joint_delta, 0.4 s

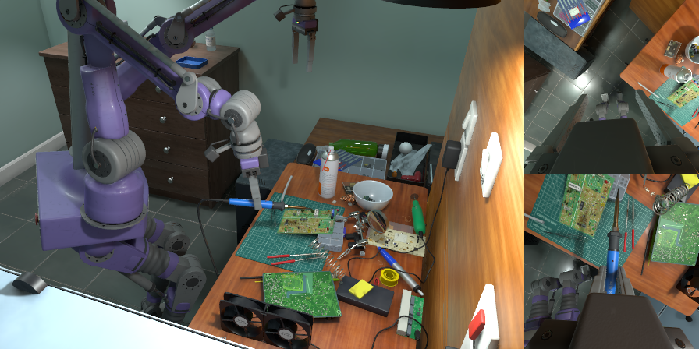R joints 47 -13 113 11 76 -27, 212 -420 151, 14 -5 -99, -36 -93 0, 18. L joints -21 43 51 -4 81 22, 541 -34 328, 0 0 -100, 0 -100 0, 80. Torso joints 225. Camera -138 -1190 763, 36 76 -54, 91 -42 1

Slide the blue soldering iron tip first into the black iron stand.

R457535467459549712482
